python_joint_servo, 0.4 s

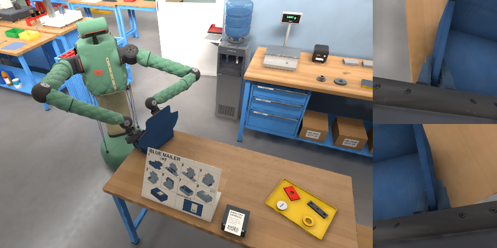R joints 103 15 -125 99 66 -42 69, 821 102 28, 42 24 -87, 49 -87 0, 9. L joints 59 59 -72 125 41 -92 92, 701 308 41, 44 24 -86, 50 -87 1, 13. Torso joints 624. Base. Camera 2010 25 1212, -72 25 -65, 36 93 -4
right.servo_j([1.805, 0.270, -2.174, 1.728, 1.160, -0.734, 1.206])
right.gripper.move(0.009)
left.servo_j([1.028, 1.022, -1.251, 2.177, 0.721, -1.613, 1.609])
left.gripper.move(0.013)
torso.move(0.624)
base.move(0.000, 0.000, 0.000)

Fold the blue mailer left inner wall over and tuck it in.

right.servo_j([1.805, 0.273, -2.174, 1.730, 1.144, -0.724, 1.206])
right.gripper.move(0.005)
left.servo_j([1.018, 1.015, -1.285, 2.155, 0.696, -1.592, 1.619])
left.gripper.move(0.008)
torso.move(0.623)
